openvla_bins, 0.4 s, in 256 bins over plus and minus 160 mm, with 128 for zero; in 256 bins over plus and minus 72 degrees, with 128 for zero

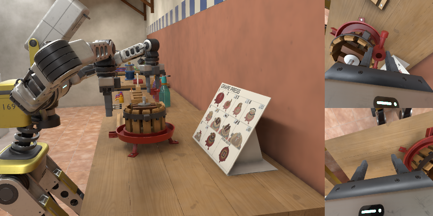R -184 8 965, 4 97 22, -15 -22 96, 68. L -45 -89 1339, 3 97 22, 87 -14 48, 36. Base. Camera 445, -3 -98 -22

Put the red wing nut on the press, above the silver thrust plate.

128 128 128 128 128 128 158 104 119 53 128 122 128 59 128 128 128
